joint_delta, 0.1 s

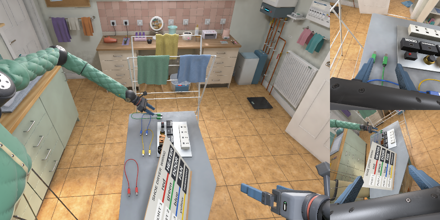R joints 65 37 -40 78 -71 98 -39, 889 -223 1359, -17 75 -64, 95 -5 -31, 110. L joints 35 80 -72 91 -109 2 7, 713 680 921, 76 -18 -63, -23 -97 0, 53. Torso joints 913. Base. Camera 582 -429 1837, 15 76 -63, 98 -19 1

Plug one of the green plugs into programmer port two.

R499501500502500500501500 L552501439495541489469473 B500500500
